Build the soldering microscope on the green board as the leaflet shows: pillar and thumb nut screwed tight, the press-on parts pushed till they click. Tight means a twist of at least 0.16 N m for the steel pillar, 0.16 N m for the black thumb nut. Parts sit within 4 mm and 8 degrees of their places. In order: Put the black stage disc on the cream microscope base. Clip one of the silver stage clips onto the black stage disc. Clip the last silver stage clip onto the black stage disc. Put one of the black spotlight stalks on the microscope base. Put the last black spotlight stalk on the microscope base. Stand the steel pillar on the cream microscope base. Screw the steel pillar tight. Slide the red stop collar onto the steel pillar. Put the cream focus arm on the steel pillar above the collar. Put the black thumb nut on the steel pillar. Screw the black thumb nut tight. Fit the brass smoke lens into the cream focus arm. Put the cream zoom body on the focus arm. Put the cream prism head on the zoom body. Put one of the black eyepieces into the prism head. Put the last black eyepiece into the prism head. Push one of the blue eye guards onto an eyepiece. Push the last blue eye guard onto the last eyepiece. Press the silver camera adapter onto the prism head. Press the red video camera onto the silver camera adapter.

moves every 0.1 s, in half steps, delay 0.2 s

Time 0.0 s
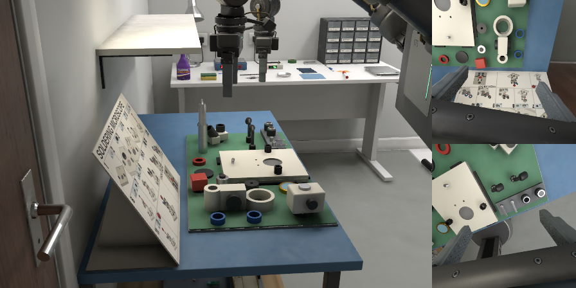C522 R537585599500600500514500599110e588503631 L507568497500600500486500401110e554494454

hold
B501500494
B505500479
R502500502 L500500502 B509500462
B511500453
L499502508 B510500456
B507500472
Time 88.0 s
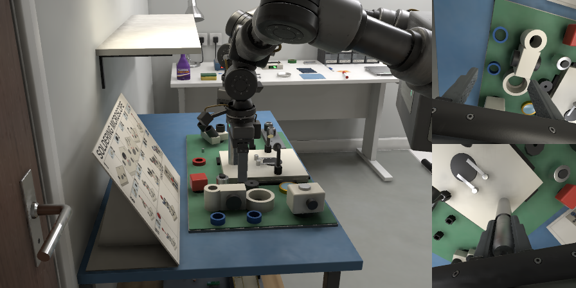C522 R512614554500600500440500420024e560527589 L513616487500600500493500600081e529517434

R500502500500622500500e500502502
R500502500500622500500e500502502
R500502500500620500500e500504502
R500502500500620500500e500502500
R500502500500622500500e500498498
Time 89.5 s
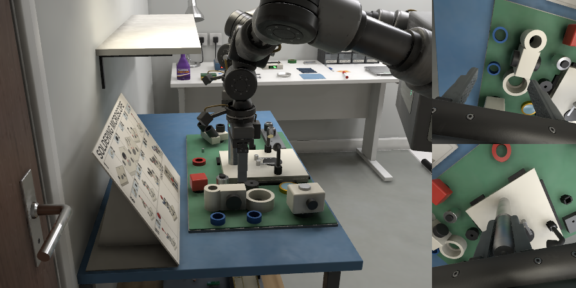C522 R512614554500600500525500597024e560529589 L513616487500600500493500600081e529517434

hold
hold
hold
R500494500500500500500
R500468500
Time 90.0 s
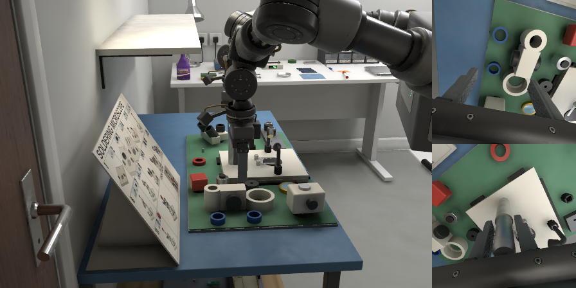C522 R512614554500600500527500596034e560530590 L513616487500600500493500600081e529517434

R500440500e513450491
R502424500e519434490
R502420500e520436484
R502422498e520444484
R498422504500498500500e524440483
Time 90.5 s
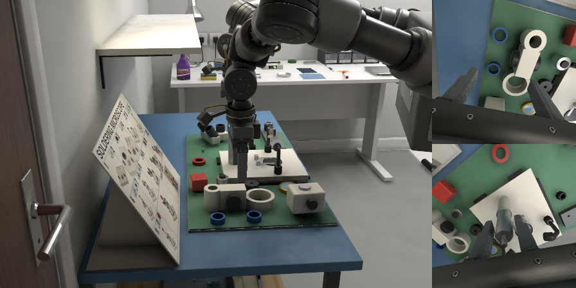C522 R512605554500600500527500596034e562522588 L512616487500600500493500600081e529517434

R491424527497486506500e531440514
R479428556492474513500e533448548
R468464581490468517500e525482581
R457508592490466519523
R452556581492466519500
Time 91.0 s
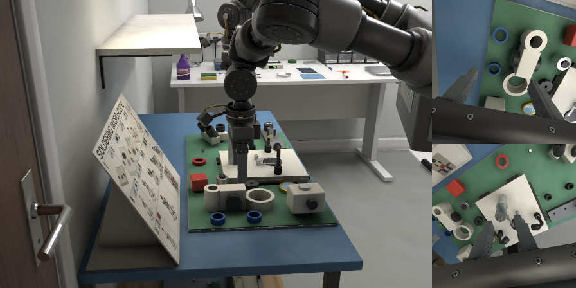C522 R510586559496600498519503598034e568508590 L513616486500600501493499600081e529517434

R448580564493466521500
R455598539495466522500
R459606523495466524500
R465612508495468524500
R468614496495468524500e490574531
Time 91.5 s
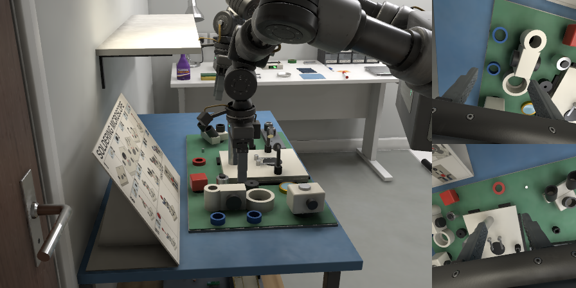C522 R499598576482598488489510599057e569517608 L512616487500600500493500600081e529517434

R472610479497468524500
R478604467499468526500
R481592459501470526500
R483576460501470526500
R484556468499476522500
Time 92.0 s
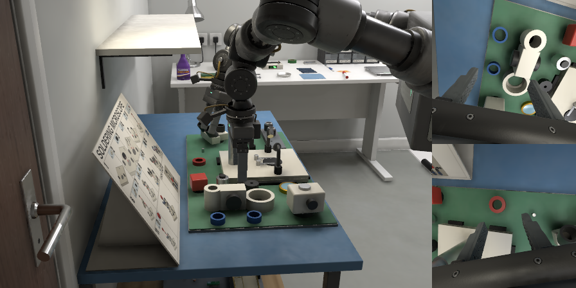C522 R491624574468592479461508592057e566535615 L513616487500600500493500600081e529517434

R485540476500482516500
R489522487499490510500
hold
hold
hold
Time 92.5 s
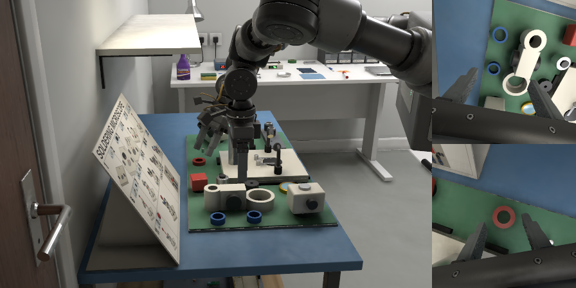C522 R488637568459587472444500583057e564547614 L513616487500600500493500600081e529517434

hold
R493512495
R485526490
R483532488
R487526490e489516477
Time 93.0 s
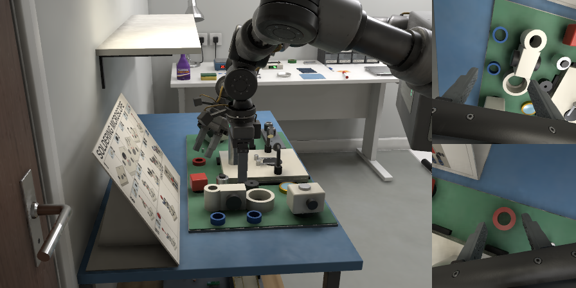C522 R487639567458586472444500583057e564547614 L513616487500600500493500600081e529517434

R493516495
R496508498
R500504500
hold
R500498500500502500473
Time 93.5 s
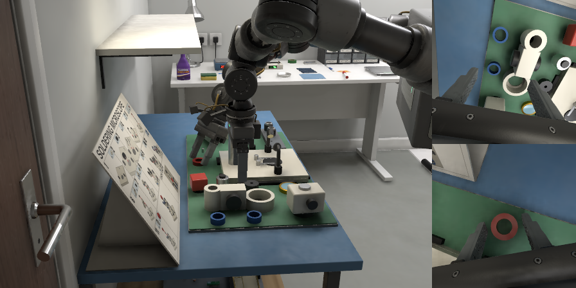C522 R484644566458587472444500583057e562552610 L513616487500600500493500600081e528517434

hold
hold
hold
hold
hold
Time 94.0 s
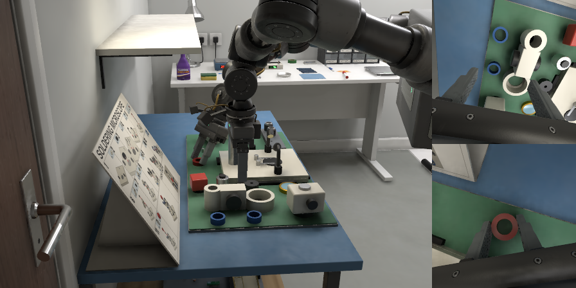C522 R484643565458586472445500583040e562552610 L513616487500600500493500600081e528517434

R502488500
R502474502
R499446510
R500426516
R502404518
R509396511
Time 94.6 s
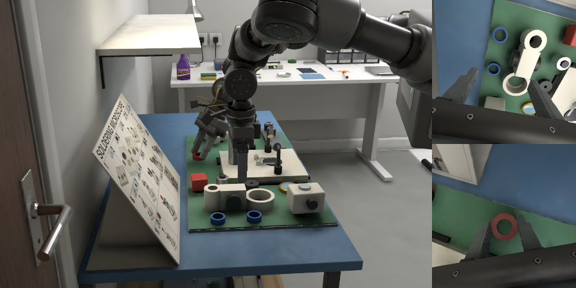C522 R484637567458586472445500583040e563548611 L513616487500600500493500600081e528517434

R514392502e519424512
R521392490e523418509
R530396481
R537396474
R548406469
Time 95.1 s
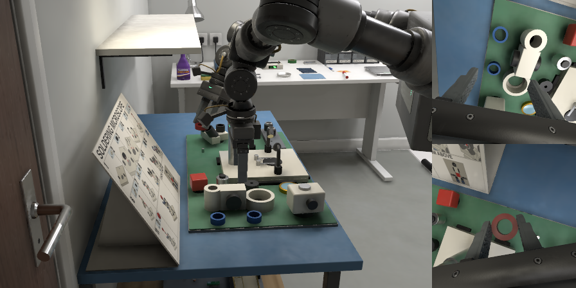C522 R487612568458586472445500583040e567531616 L513616487501600500493500600081e529517434

R553412464
R561426459e528436499
R568438456
R569462458
R562486467500498498500
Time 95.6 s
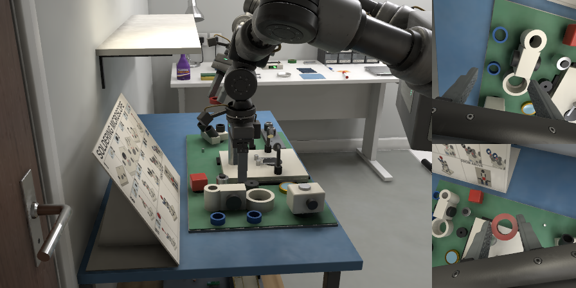C522 R500591559458586472445500584040e574515618 L513616487501600500493500600081e529517434

R541510481
R519522492
R504522498
R502510500
hold
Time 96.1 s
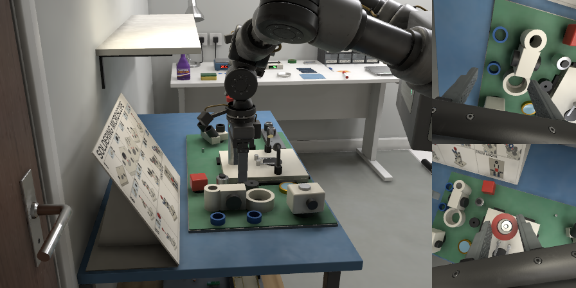C522 R510590554459587472444500583040e577510619 L513616487500600500493500600081e529517434

hold
hold
R500510500
R500520500
R500526500
